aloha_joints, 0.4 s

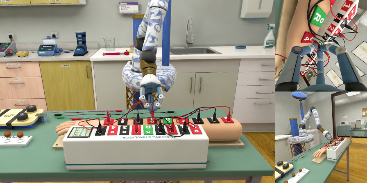R joints -26 35 -27 130 -17 -33 26, 594 23 948, 76 4 -65, 65 3 76, 6, tips 0 -19 147, 8 1 142, -6 0 141. Torso joints 580. Base. Camera 1356 -24 1297, -94 -1 -34, -1 100 -2
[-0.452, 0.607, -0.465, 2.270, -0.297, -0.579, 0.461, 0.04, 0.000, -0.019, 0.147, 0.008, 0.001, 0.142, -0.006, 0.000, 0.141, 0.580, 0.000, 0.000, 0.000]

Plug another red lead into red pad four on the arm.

[-0.445, 0.634, -0.460, 2.263, -0.291, -0.599, 0.461, 0.00, 0.000, -0.017, 0.146, -0.002, 0.000, 0.137, 0.005, -0.001, 0.134, 0.580, 0.000, 0.000, 0.000]
